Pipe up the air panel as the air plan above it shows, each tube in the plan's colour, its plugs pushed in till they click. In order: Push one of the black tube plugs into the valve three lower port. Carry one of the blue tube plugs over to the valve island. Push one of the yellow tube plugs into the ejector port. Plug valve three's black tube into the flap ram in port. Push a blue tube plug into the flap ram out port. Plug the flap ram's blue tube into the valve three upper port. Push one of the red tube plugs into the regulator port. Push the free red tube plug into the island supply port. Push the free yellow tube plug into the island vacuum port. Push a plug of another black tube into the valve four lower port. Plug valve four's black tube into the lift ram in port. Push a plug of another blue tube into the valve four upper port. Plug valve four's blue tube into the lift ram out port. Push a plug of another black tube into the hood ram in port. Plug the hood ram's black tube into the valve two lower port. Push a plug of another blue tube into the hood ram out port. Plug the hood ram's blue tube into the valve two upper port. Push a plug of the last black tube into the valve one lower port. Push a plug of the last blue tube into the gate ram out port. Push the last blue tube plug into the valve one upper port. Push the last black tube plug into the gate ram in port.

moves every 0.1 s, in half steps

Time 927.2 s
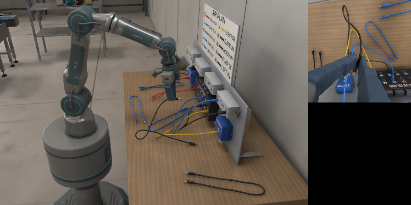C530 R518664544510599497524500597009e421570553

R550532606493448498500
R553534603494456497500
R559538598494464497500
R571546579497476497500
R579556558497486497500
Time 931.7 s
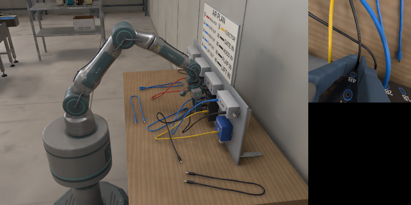C530 R553701574515599495485507599008e461590564

hold
hold
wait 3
R501496499
R506494500
R508492500
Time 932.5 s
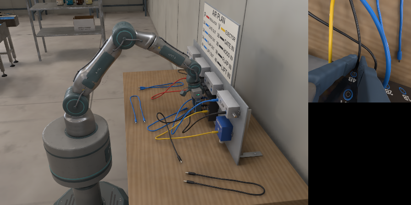C530 R553701574515599495485507599008e461590564

R508492500
R511492501
R511492501500500497497
hold
R499498499500500500503
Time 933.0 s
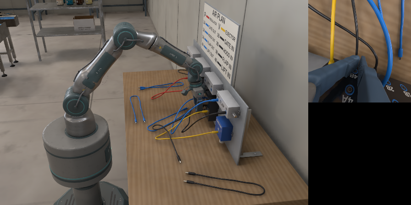C530 R555700574515599495485507599000e462591564

hold
hold
hold
hold
hold
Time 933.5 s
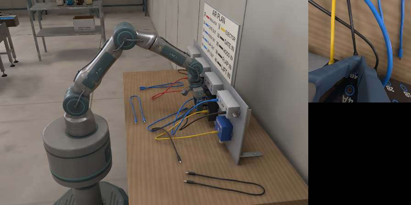C530 R555700574515599495485507599001e462591564

hold
R492486500
R485476498
R478470496503496500500
R476472494504494502527
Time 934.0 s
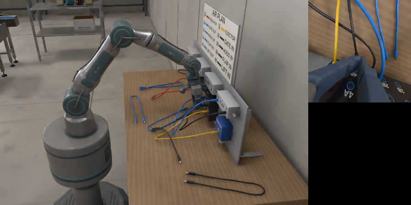C530 R552695573515599497483506598001e458588563

R475472493504496502500
R475476493504496502500
R476480494
R479484495
hold
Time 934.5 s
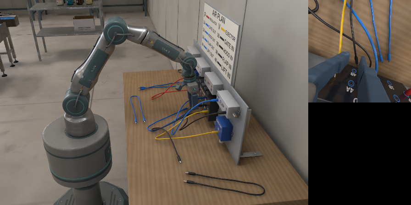C530 R546691572515599499481504598028e452584561

R496494498
hold
hold
R499506499498490504493
R503516497495478510500
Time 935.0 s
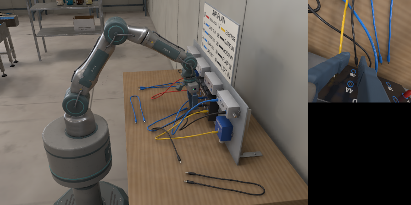C530 R546692572512599499476504597022e453584561

R506520497491472514500
R503520497489470515500
R500520497491474511500
R499522496491480508500
R497526494494488505500
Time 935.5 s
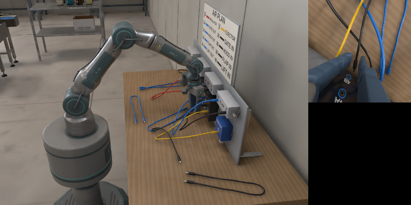C530 R547698571503600492453508588021e461590563

R499528496
R496526496
R494518497
R497508497
hold
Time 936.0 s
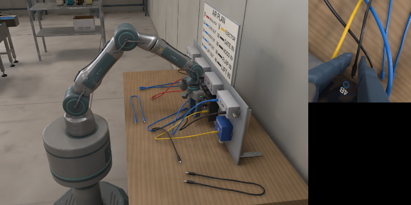C530 R547704570502600492453508588021e463592564

hold
hold
R499500499503498497500
R501500499505496493500
R503500497506498492500
R503500497507498493500
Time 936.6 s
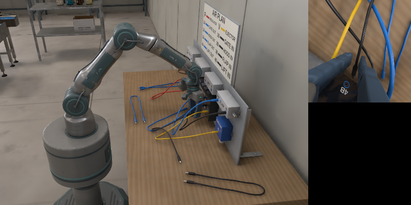C530 R547704570506600495452508587021e462591563

R503500497504498496500
hold
hold
R499498499501500499479
hold
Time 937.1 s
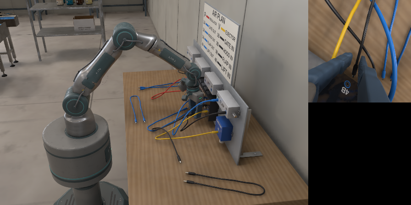C530 R548704570508600497451507587021e462590562

R499498499500500500500
hold
hold
hold
R497498500
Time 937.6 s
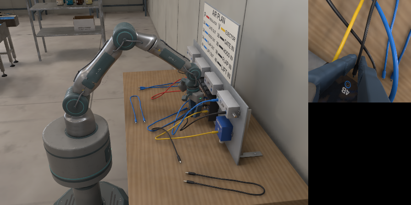C530 R548704569508600497451507587010e462591562

hold
hold
hold
R497494503503508497500
R494492505506516495500
R493490507507522493500
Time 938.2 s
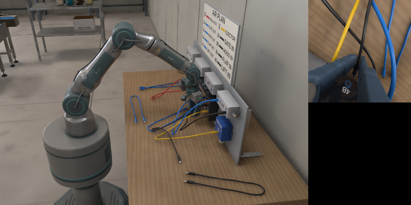C530 R548704570510600498457506590010e461590562

R494488508507528493500
R495486510509530492500
R494488508509528492500
R494490505507522493500
R496492504506516495500
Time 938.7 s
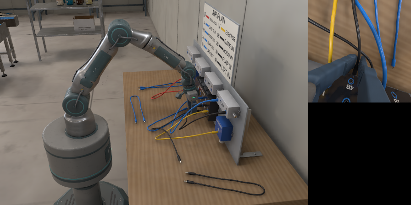C530 R546702572516599502480501598010e456586561

R498494504503510497500
R499496501501506499500
hold
hold
R500496500
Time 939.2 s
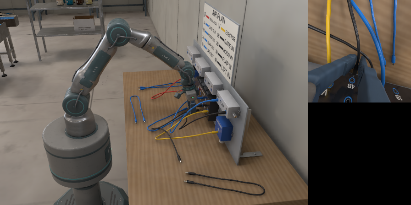C530 R546701573518598503486499599010e455586561

R503494500
R506494500
R508494500
R508494500
R508494500
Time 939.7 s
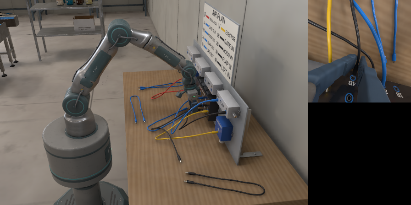C530 R549700573518598503486499599010e456586561

R506496500
R503498500
R503500500
R503500500
R503500500
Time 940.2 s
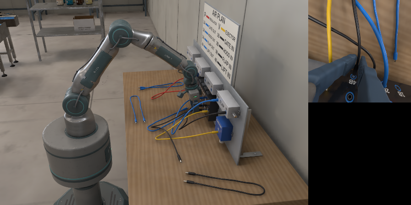C530 R550701573518598503486499599010e458587561

R501500501
R501500501
R503500500
R503500500
R501502501
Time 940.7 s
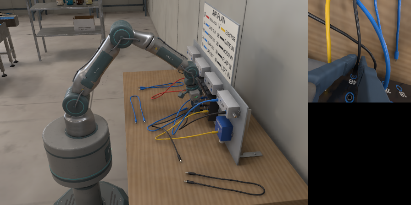C530 R551701574518598503486500599010e459588562

R501502501
R497498500
hold
hold
hold
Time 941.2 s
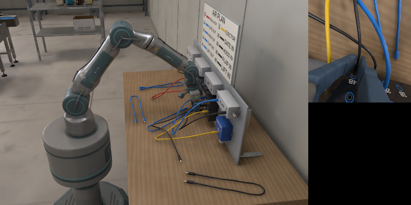C530 R551701574518598503486500599010e459588562

hold
hold
R500496500
R506496500
R508496500
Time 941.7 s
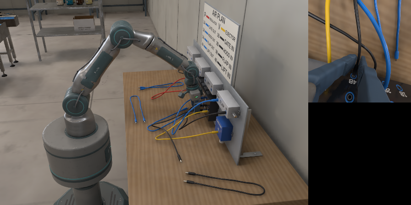C530 R552701574517598503486499599010e459588562

hold
R508496500
hold
hold
hold
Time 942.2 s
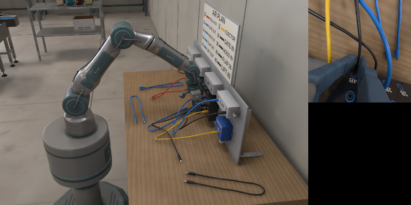C530 R552701574517598503486499599010e460589562

hold
R507496502
R510496502
R513496502
R515496502
R517496501499500499500
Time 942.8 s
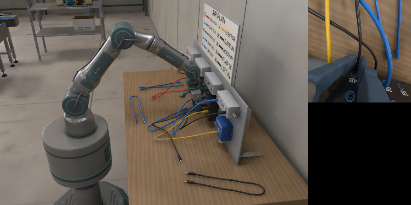C530 R553701574517599503486499599010e461590562

R520496501
R523496501
R525496501
R523494501
R523494501
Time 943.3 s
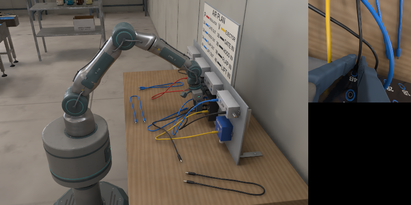C530 R554701574516599502486500599010e462591562

hold
hold
R513494499500500497510
R501494499500500500500
R499494499
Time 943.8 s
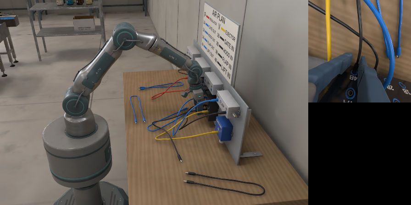C530 R555701574516599502486500599020e462591562

R489494497
R475490496
R461482492
R459448494
R463410495500502500524
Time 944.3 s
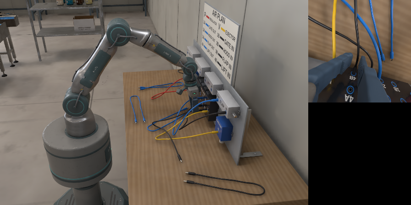C530 R547694573516599502486500599020e455586561

R462382497501506501500
R458374489504512502500
R454388461508528503500
R453412427512544505500
R457444396517552507500
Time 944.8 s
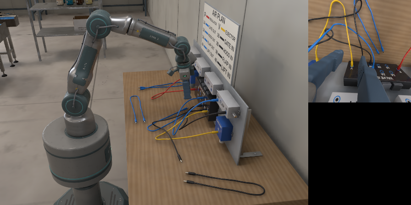C530 R536666562515599506511493599044e437575557

R464472373518556505500
R470488365518558502500
R472496364517558501500
R475498364517558498500
R477504364516558497500
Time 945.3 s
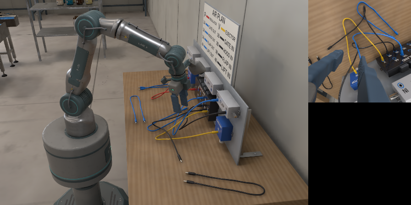C530 R529664526520597515560476576044e430573545

R477522367513558494500
R478546377513558491500
R483576397513556491500
R489598422510550491500
R493608453506538492500
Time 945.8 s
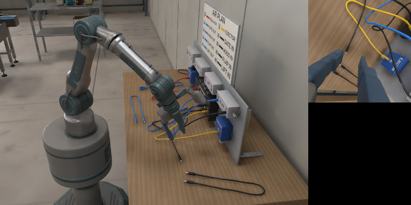C530 R525682498535593514586463534044e431576534

R497604479502526493500
R497590494
R497572500499504499500
R499548501
R499530501
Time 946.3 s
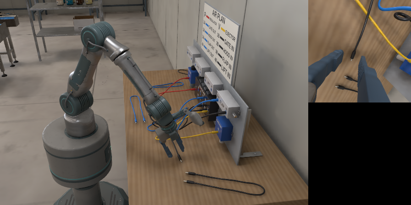C530 R525702496538592512588460527044e439580528

R499514501
hold
R497500503
hold
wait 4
R500496503
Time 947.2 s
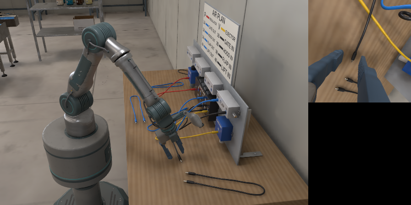C530 R525704496538592512588460527044e440581527

hold
hold
hold
R501508510499508501467
R502518517499516501500
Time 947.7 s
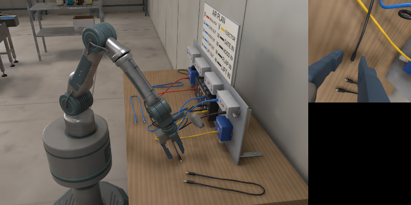C530 R526705498538592510589461523044e441581528

R502522517500516500500
R501522510500510500500
R498520504500506500500
R499518501
R499514501
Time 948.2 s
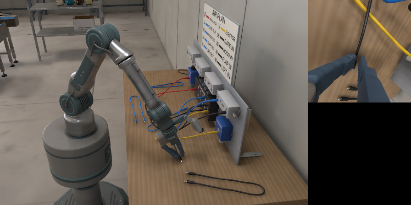C530 R526711499538592507591461517011e444583528

R499512501
R497506503
hold
R499498501
hold
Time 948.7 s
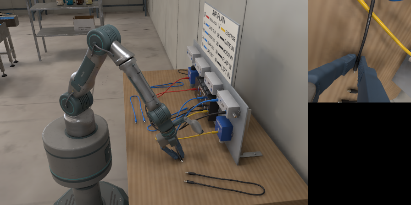C530 R526713499538592507591461517012e445584527

hold
hold
R499498501
R499502501
R499506501
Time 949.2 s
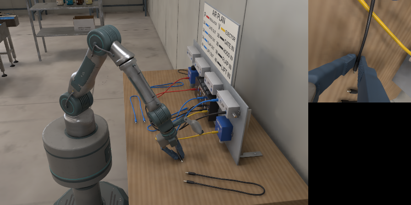C530 R526714499538592507591461517012e445584527

R499510501
R499510501
hold
R499510501500500500495
R500508503
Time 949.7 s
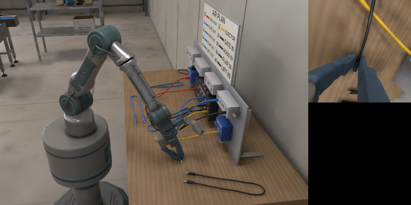C530 R526714499538592507591461517011e446584527

hold
hold
R499504501
R499492501
R499480501
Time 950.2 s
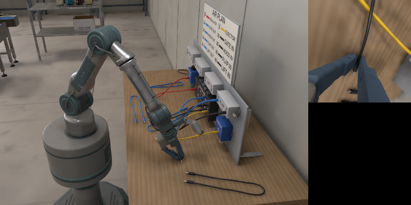C530 R526713499538592507591461517010e445584527

R499466501
R499464501
R497472503
R499482501
hold
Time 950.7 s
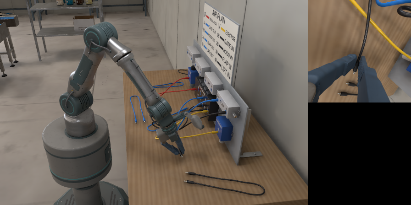C530 R526707499538592507591461517010e442581529

hold
hold
hold
R497478503
R497456503500498500500
R491428502499492501500
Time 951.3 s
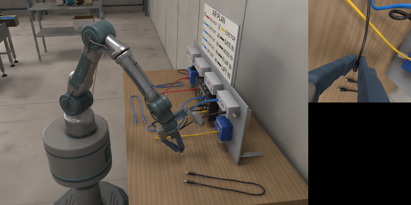C530 R526701499538592508590461518010e439580530

R487408501498484504500
R482394500497466508500
R480392505495448512500
R483394520492438515500
R491400541491434517500
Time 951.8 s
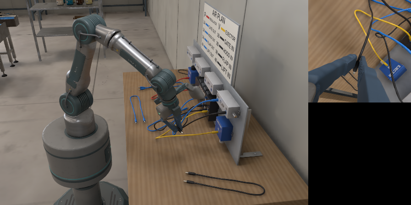C530 R522673502524596515578472556010e430575535

R505414565488432514500
R515430583487432512500
R523448595485432511500
R527460599485432508500
R532468601484432506500
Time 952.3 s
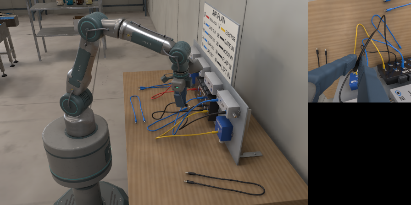C530 R527658525506599509530489595010e433575543

R533470599484434503500
R536472600486440502500
R539474600489452499500
R545482592494470500500
R548492575499486499500
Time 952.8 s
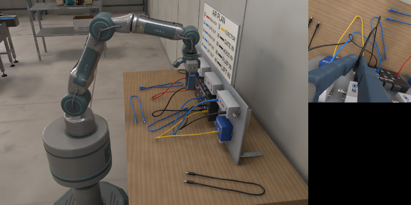C530 R538652550502600500487501599010e441577552

R550512544
R546526518
R534526505
R520516501
R508506500
